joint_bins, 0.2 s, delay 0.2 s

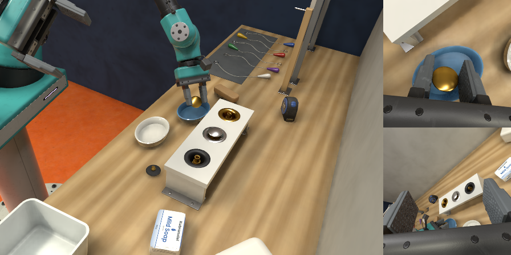R joints -17 -2 126 53 -29 158, 522 -249 364, 96 -2 -26, -19 -74 -64, 94. L joints -11 43 98 18 17 111, 691 95 62, 37 -46 -80, -85 -53 -9, 36. Camera 827 -682 612, -14 75 -64, 97 25 8

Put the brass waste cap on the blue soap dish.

128 128 128 128 128 128 255 129 131 128 133 126 121 82
